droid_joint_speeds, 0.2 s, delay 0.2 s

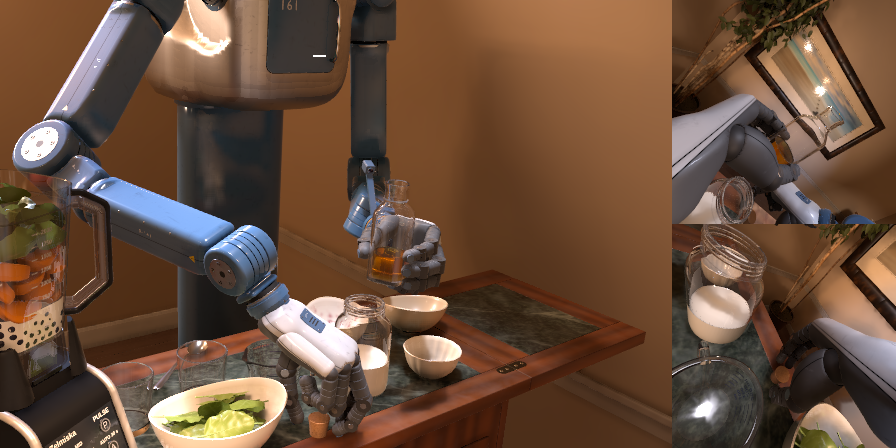R joints 21 41 -33 84 60 -49 -26, 724 -325 940, 0 0 -100, 76 65 0, 46, tips 21 33 176, 34 100 178, 9 101 178, -14 57 94, -30 55 84. L joints 4 2 -40 96 -62 -19 155, 697 -182 1169, 50 -87 0, -87 -50 0, 51, tips 22 -28 176, 29 -101 178, 5 -101 178, -18 -101 173, -33 -68 147. Torso joints 693. Camera 1509 -935 1551, -75 59 -29, 60 79 6

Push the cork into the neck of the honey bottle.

[0.00, 0.00, 0.00, 0.00, 0.00, 0.00, 0.00, 0.74, 0.001, 0.005, 0.000, 0.000, -0.013, 0.000, 0.000, -0.013, 0.000, 0.000, 0.000, 0.000, 0.000, 0.000, 0.000, 0.00, 0.00, 0.00, 0.00, 0.00, 0.00, 0.00, 0.73, 0.000, 0.000, 0.000, 0.000, 0.000, 0.000, 0.000, 0.000, 0.000, 0.000, 0.000, 0.000, 0.000, 0.000, 0.000, 0.000]
